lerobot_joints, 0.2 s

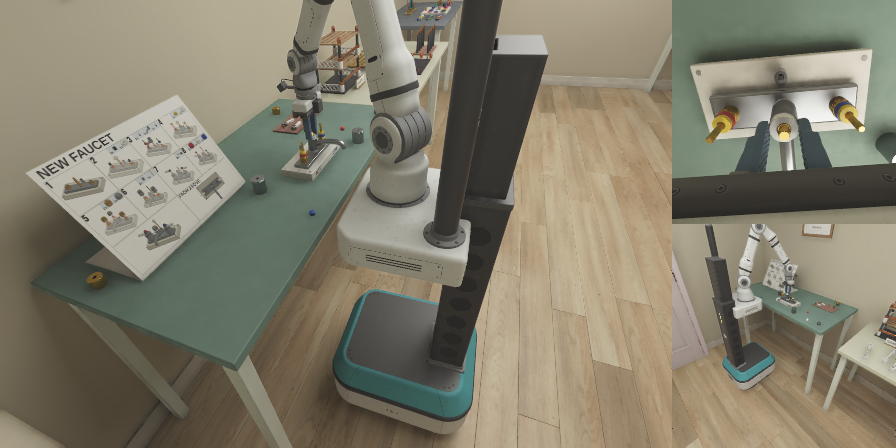R joints 31 15 129 0 35 -29, 392 -202 967, 1 0 -100, -4 -100 0, 29. Torso joints 525. Base. Camera -87 745 1457, 31 -70 -64, -93 -35 -8
{"j1.pos": 31.4, "j2.pos": 15.4, "j3.pos": 129.5, "j4.pos": 0.0, "j5.pos": 34.6, "j6.pos": -29.3, "grip.pos": 27, "t1.pos": 525.3, "forward.pos": 0.0, "left.pos": 0.0, "turn_left.pos": 0.0}

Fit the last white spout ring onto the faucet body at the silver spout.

{"j1.pos": 31.4, "j2.pos": 15.3, "j3.pos": 129.4, "j4.pos": 0.0, "j5.pos": 34.8, "j6.pos": -29.3, "grip.pos": 37, "t1.pos": 525.2, "forward.pos": 0.0, "left.pos": 0.0, "turn_left.pos": 0.0}
